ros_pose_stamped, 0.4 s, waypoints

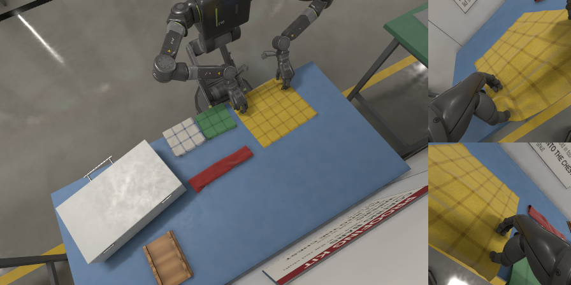R 450 -140 866, -4 -1 -100, 100 8 -4, 46, tips 15 16 124, 24 77 125, 6 78 125, -10 40 66, -22 39 60. L 437 135 865, -1 0 -100, -99 10 1, 54, tips 15 -12 124, 24 -81 125, 7 -81 125, -10 -40 66, -21 -39 60. Base. Camera 1022 -525 2019, -36 13 -92, 47 88 -6
right_pose: {position: {x: 0.4496, y: -0.1402, z: 0.8664}, orientation: {x: -0.676, y: -0.736, z: 0.017, w: 0.013}}
right_gripper: {position: 0.0462}
right_thumb: {thumb_x: 0.0151, thumb_y: 0.0162, thumb_z: 0.1242}
right_index: {index_x: 0.0240, index_y: 0.0770, index_z: 0.1253}
right_middle: {middle_x: 0.0060, middle_y: 0.0778, middle_z: 0.1253}
right_ring: {ring_x: -0.0099, ring_y: 0.0401, ring_z: 0.0658}
right_little: {little_x: -0.0216, little_y: 0.0391, little_z: 0.0596}
left_pose: {position: {x: 0.4374, y: 0.1349, z: 0.8648}, orientation: {x: 0.670, y: -0.742, z: -0.001, w: 0.003}}
left_gripper: {position: 0.0544}
left_thumb: {thumb_x: 0.0150, thumb_y: -0.0120, thumb_z: 0.1242}
left_index: {index_x: 0.0239, index_y: -0.0815, index_z: 0.1250}
left_middle: {middle_x: 0.0067, middle_y: -0.0814, middle_z: 0.1248}
left_ring: {ring_x: -0.0097, ring_y: -0.0400, ring_z: 0.0659}
left_little: {little_x: -0.0209, little_y: -0.0395, little_z: 0.0596}
base: {forward: 0.0000, left: 0.0000, turn_left: 0.000}

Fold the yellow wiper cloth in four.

right_pose: {position: {x: 0.4497, y: -0.1400, z: 0.8663}, orientation: {x: -0.678, y: -0.735, z: 0.021, w: 0.016}}
right_gripper: {position: 0.0468}
right_thumb: {thumb_x: 0.0146, thumb_y: 0.0163, thumb_z: 0.1249}
right_index: {index_x: 0.0239, index_y: 0.0776, index_z: 0.1257}
right_middle: {middle_x: 0.0060, middle_y: 0.0790, middle_z: 0.1256}
right_ring: {ring_x: -0.0099, ring_y: 0.0399, ring_z: 0.0657}
right_little: {little_x: -0.0209, little_y: 0.0384, little_z: 0.0596}
left_pose: {position: {x: 0.4339, y: 0.1368, z: 0.8608}, orientation: {x: 0.671, y: -0.742, z: -0.005, w: 0.006}}
left_gripper: {position: 0.0734}
left_thumb: {thumb_x: 0.0155, thumb_y: -0.0025, thumb_z: 0.1242}
left_index: {index_x: 0.0239, index_y: -0.0915, index_z: 0.1250}
left_middle: {middle_x: 0.0058, middle_y: -0.0910, middle_z: 0.1256}
left_ring: {ring_x: -0.0098, ring_y: -0.0399, ring_z: 0.0655}
left_little: {little_x: -0.0214, little_y: -0.0395, little_z: 0.0588}
base: {forward: -0.0002, left: 0.0002, turn_left: 0.000}
